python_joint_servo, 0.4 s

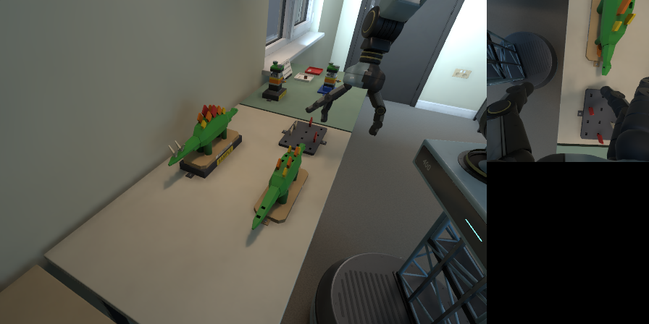R joints 11 12 -47 139 33 49 -65, 334 -246 180, 13 29 -95, 95 -32 3, 128, tips 0 -77 176, 30 125 157, 0 74 178, -30 124 157. Torso joints 480. Base. Camera 586 510 569, 8 -79 -61, -99 -12 2
arm.servo_j([0.185, 0.215, -0.817, 2.419, 0.580, 0.851, -1.133])
arm.gripper.move(0.128)
arm.move_thumb(0.000, -0.077, 0.176)
arm.move_index(0.030, 0.125, 0.157)
arm.move_middle(0.000, 0.074, 0.178)
arm.move_ring(-0.030, 0.124, 0.157)
torso.move(0.480)
base.move(0.000, 0.000, 0.000)

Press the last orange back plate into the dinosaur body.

arm.servo_j([0.368, 0.431, -0.631, 2.394, 0.926, 1.075, -1.458])
arm.gripper.move(0.102)
arm.move_thumb(0.000, -0.066, 0.176)
arm.move_index(0.030, 0.124, 0.157)
arm.move_middle(0.000, 0.057, 0.178)
